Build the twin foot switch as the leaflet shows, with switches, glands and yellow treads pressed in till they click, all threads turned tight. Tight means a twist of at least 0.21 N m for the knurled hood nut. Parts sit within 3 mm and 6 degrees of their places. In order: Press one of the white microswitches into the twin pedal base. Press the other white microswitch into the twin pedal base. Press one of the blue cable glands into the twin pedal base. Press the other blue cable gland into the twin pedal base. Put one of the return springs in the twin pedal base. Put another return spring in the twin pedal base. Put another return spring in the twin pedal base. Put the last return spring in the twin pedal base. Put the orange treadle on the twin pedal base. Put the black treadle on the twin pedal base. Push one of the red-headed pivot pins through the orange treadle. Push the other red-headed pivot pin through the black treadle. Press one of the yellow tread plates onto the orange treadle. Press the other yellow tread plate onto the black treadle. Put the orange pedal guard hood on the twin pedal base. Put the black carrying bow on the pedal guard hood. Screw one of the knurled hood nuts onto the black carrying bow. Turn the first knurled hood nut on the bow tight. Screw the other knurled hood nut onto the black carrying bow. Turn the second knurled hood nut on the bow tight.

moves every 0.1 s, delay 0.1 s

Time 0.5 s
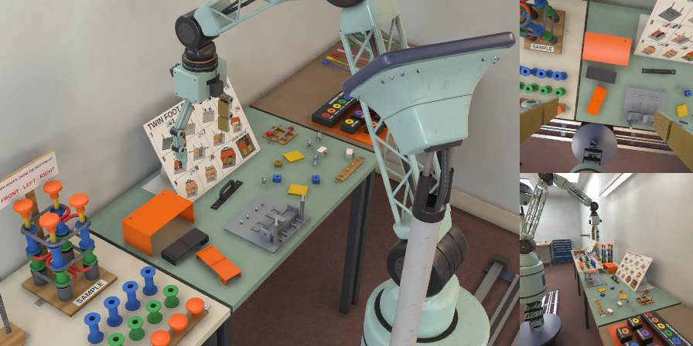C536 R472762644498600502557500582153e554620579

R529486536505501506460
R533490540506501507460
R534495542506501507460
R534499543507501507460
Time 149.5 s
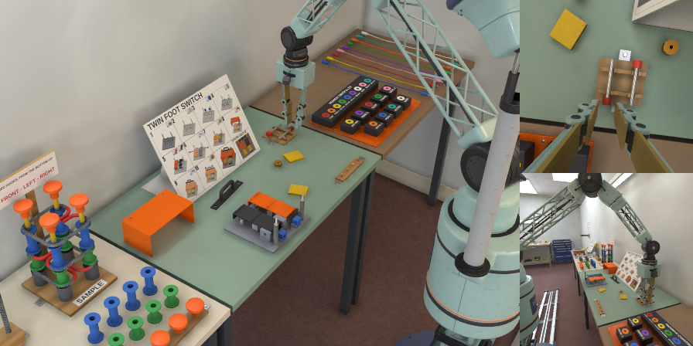C536 R540849809500600500418500558032e587680742

R500506500
R500502500
hold
hold
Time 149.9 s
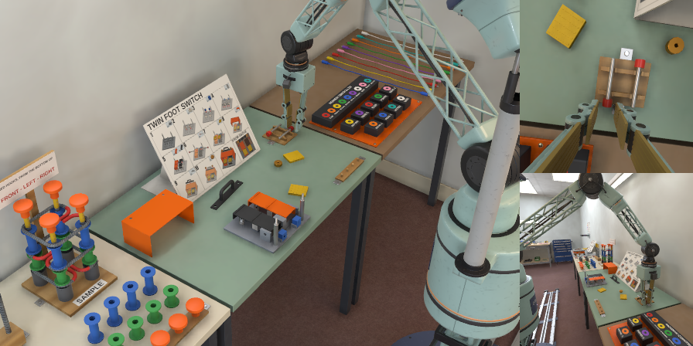C536 R540851809500600501418500558032e587681743

R500500499500500500468
hold
R500500500
hold
hold
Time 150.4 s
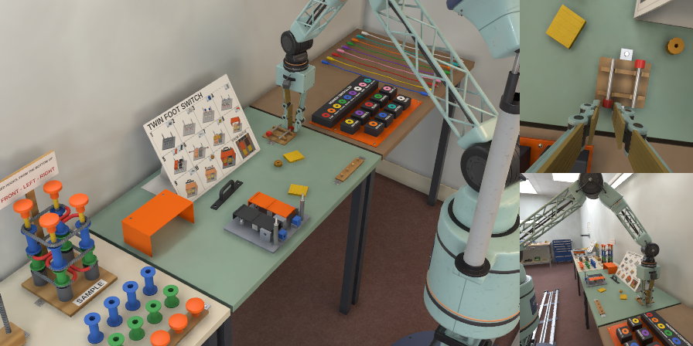C536 R540851808500600501418500558017e587681743

hold
hold
hold
R501492495
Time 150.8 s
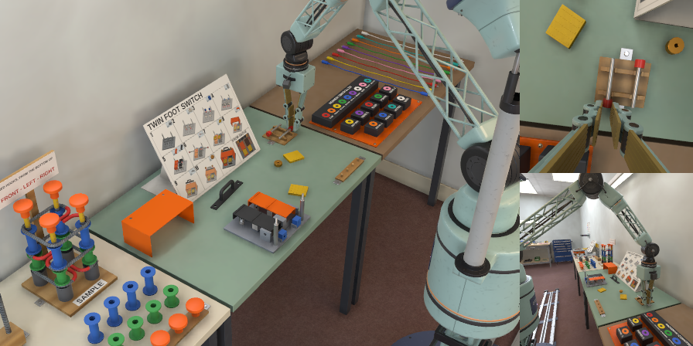C536 R540852808500600501418500558016e587681743

R501485488
R503480474
R503483463
R504485454
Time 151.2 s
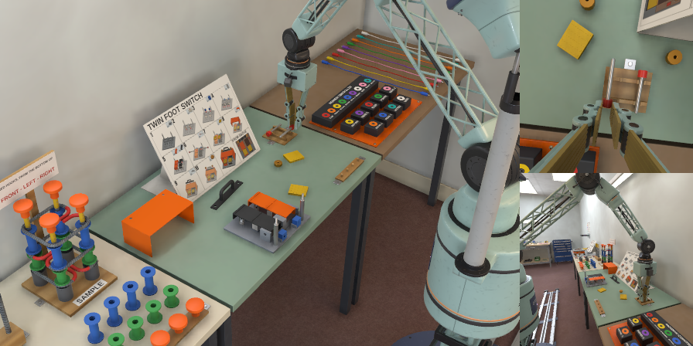C536 R541845799499600502418499558016e588671735

R504488450
R505491448
R505493447
R505495447
